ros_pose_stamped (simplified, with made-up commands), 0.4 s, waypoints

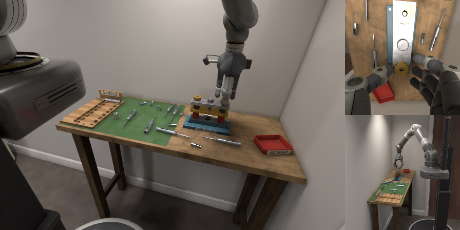R 472 -454 971, 6 -1 -100, 99 -10 6, 40, tips 0 -33 176, 30 30 178, 0 31 178, -30 29 178. Base. Camera -189 -354 1254, 85 14 -51, 18 -98 2
pose: {position: {x: 0.4718, y: -0.4544, z: 0.9711}, orientation: {x: 0.741, y: 0.671, z: 0.018, w: 0.022}}
gripper: {position: 0.0399}
thumb: {thumb_x: 0.0000, thumb_y: -0.0326, thumb_z: 0.1757}
index: {index_x: 0.0303, index_y: 0.0300, index_z: 0.1779}
middle: {middle_x: 0.0000, middle_y: 0.0306, middle_z: 0.1779}
ring: {ring_x: -0.0303, ring_y: 0.0294, ring_z: 0.1779}
base: {forward: 0.0000, left: 0.0000, turn_left: 0.000}

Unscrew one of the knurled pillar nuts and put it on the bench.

pose: {position: {x: 0.5008, y: -0.4783, z: 0.9720}, orientation: {x: 0.741, y: 0.671, z: 0.018, w: 0.022}}
gripper: {position: 0.0394}
thumb: {thumb_x: 0.0000, thumb_y: -0.0321, thumb_z: 0.1756}
index: {index_x: 0.0303, index_y: 0.0303, index_z: 0.1779}
middle: {middle_x: 0.0000, middle_y: 0.0304, middle_z: 0.1779}
ring: {ring_x: -0.0303, ring_y: 0.0294, ring_z: 0.1777}
base: {forward: -0.0001, left: 0.0000, turn_left: 0.000}
